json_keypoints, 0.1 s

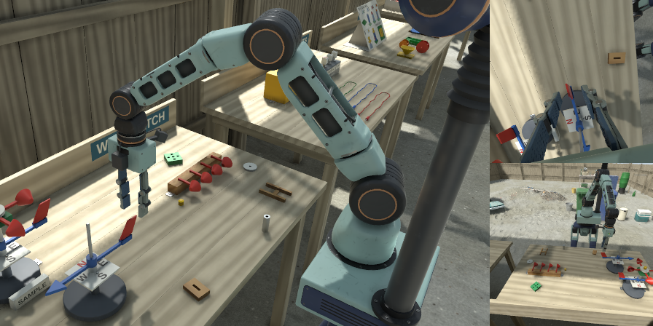R 562 122 215, 1 -1 -100, -100 0 -1, 44. Base. Camera -87 819 919, 39 -76 -52, -86 -50 9
{"arm": {"points": [560.3, 122.6, 334.9, 593.7, 121.7, 215.3, 529.7, 121.5, 214.5]}, "base": [0.0, 0.0, 0.000]}

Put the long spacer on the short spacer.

{"arm": {"points": [535.0, 77.6, 337.9, 569.4, 79.6, 218.1, 501.6, 74.0, 217.8]}, "base": [-0.1, 0.0, 0.000]}
